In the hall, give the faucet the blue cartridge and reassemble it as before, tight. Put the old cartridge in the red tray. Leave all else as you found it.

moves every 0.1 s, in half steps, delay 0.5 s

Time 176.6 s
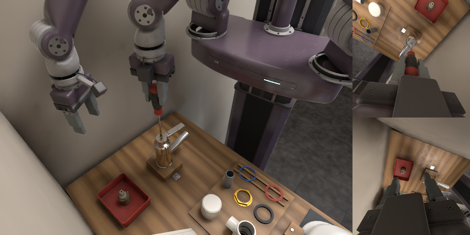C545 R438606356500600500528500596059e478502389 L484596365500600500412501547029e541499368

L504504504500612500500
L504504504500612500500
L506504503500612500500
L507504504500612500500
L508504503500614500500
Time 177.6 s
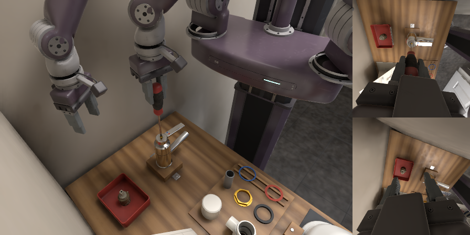C545 R438606356500600500528500596059e478502389 L484596367500600499587500549029e541499369

L507506496500612500500
L506502497500604500500
L506492497500566500500
L504480499500516500500
L503480503500454500500
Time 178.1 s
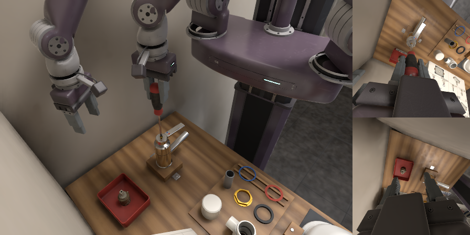C545 R438606356500600500528500596059e478502389 L485596367500600500585500448029e542498369

L501490504500408500500
L501496504500388500500
L500498503500384500500
L499500501501384501500
L499500501501386501500
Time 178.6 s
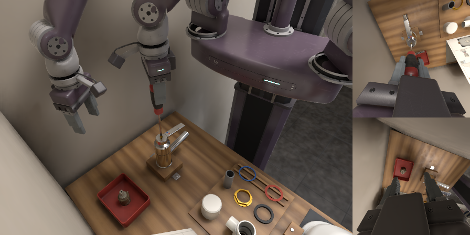C545 R438606356500600500528500596059e478502389 L486595366500600501532501405029e543497369

L499498501500384500500
L497496500500384500500
L499498499501384501500
L500498497501384501500
L502498496501386499500
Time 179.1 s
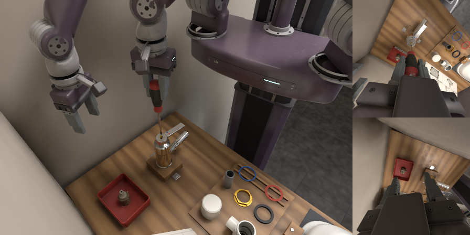C545 R438606356500600500528500596059e478502389 L485594367500600500597500477029e543497369

L502498496501386499500
L502498496501384501500
L504498496501384501500
L504498496500384500500
L506496497500384500500
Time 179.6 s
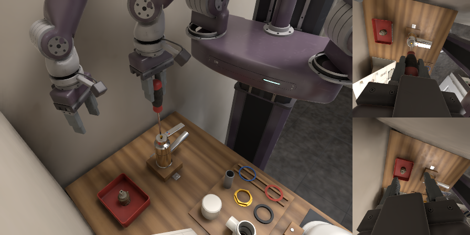C545 R438606356500600500528500596059e478502389 L484594367499600500563501577029e542498369

L506496497501384501500
L506498497501384501500
L507498499500384500500
L508498500500394500500
L507498502501434501500
